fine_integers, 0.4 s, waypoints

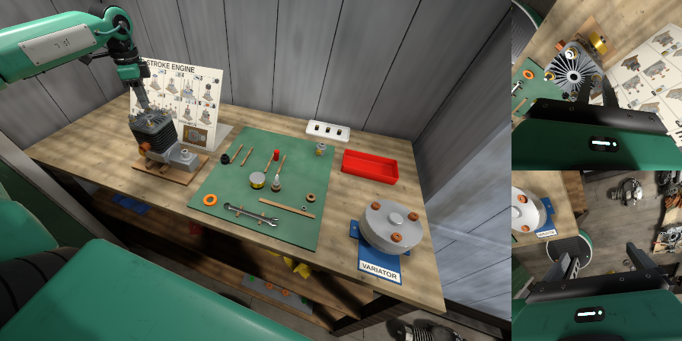R 397 -423 254, 0 0 -100, 0 -100 0, 110. L 557 579 224, 0 0 -100, 77 64 0, 22. Base. Head 22 46. Camera 128 30 548, 64 26 -73, 37 -93 0
39725,-42269,25377,-31409,7,20,11000,55718,57865,22417,-13335,-28434,-16,2183,0,0,0,3809,8099

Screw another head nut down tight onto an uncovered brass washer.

39718,-42255,25390,-31408,6,7,11000,55738,57850,22418,-13332,-28427,-5,0,-4,-1,0,3792,8099
